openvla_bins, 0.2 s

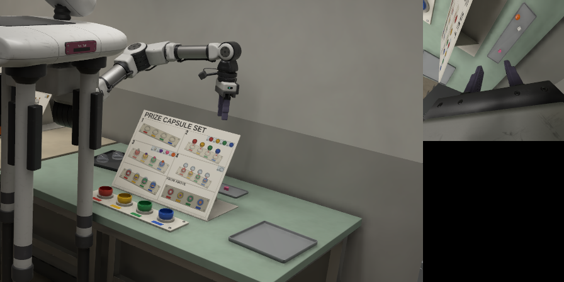R 39 -93 2110, -10 96 26, -23 -28 93, 46. Base. Camera 1610, 10 -96 -26

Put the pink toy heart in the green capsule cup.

139 160 151 131 96 120 107 128 128 128
